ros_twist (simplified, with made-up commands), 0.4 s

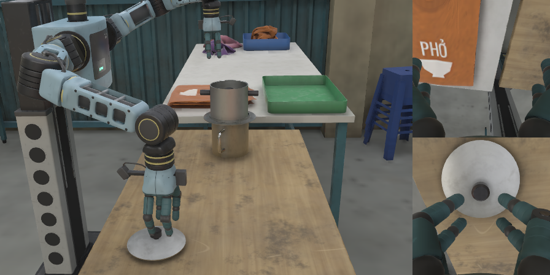R 406 -624 61, 0 0 -100, 10 99 0, 41, tips 19 -29 131, 19 29 131, -19 29 131, -19 -29 131. L 475 235 270, 2 2 -100, 11 -99 -2, 112, tips 19 79 123, 19 -79 124, -19 -78 124, -19 78 124. Base. Camera 558 -1418 557, -7 93 -36, 100 6 -3

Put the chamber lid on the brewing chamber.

right_twist: {linear: {x: 0.001, y: -0.001, z: -0.040}, angular: {x: 0.00, y: 0.00, z: 0.00}}
right_gripper: {position: 0.042}
right_thumb: {thumb_x: 0.000, thumb_y: 0.000, thumb_z: 0.000}
right_index: {index_x: 0.000, index_y: 0.000, index_z: 0.000}
right_middle: {middle_x: 0.000, middle_y: 0.000, middle_z: 0.000}
right_ring: {ring_x: 0.000, ring_y: 0.000, ring_z: 0.000}
left_twist: {linear: {x: 0.000, y: 0.000, z: 0.000}, angular: {x: 0.00, y: 0.00, z: 0.00}}
left_gripper: {position: 0.112}
left_thumb: {thumb_x: 0.000, thumb_y: 0.000, thumb_z: 0.000}
left_index: {index_x: 0.000, index_y: 0.000, index_z: 0.000}
left_middle: {middle_x: 0.000, middle_y: 0.000, middle_z: 0.000}
left_ring: {ring_x: 0.000, ring_y: 0.000, ring_z: 0.000}
cmd_vel: {linear: {x: 0.000, y: 0.000}, angular: {z: 0.000}}
